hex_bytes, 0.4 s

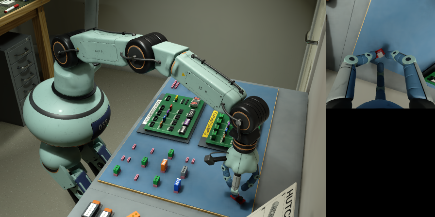R 211 771 740, 0 100 0, 36 0 93, 25, tips 0 -21 147, 18 10 147, -18 10 147. Base. Camera 1684, 0 56 83, 100 -1 0

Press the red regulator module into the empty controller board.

837803847800800800D20800800800800800800800800800800800800
